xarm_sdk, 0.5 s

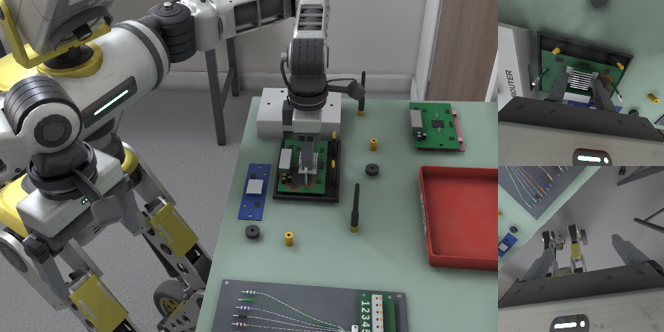R 301 -221 212, 0 0 -100, 0 -100 0, 110. L 333 241 44, 0 0 -100, 44 -90 0, 46. Base. Camera 733 -459 725, -46 60 -66, 82 56 -7
right.set_servo_cartesian([301.0, -221.0, 212.3, -180.0, 0.0, 0.0])
right.set_gripper_position(850)
left.set_servo_cartesian([333.0, 240.6, 43.8, 179.9, -0.1, 26.0])
left.set_gripper_position(354)
base.move(0.0, 0.0, 0.0)

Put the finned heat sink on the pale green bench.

right.set_servo_cartesian([301.0, -221.0, 212.6, -180.0, 0.0, 0.0])
left.set_servo_cartesian([333.0, 240.8, 41.1, 179.7, -0.1, 25.9])
left.set_gripper_position(223)
base.move(0.0, -0.1, 0.0)
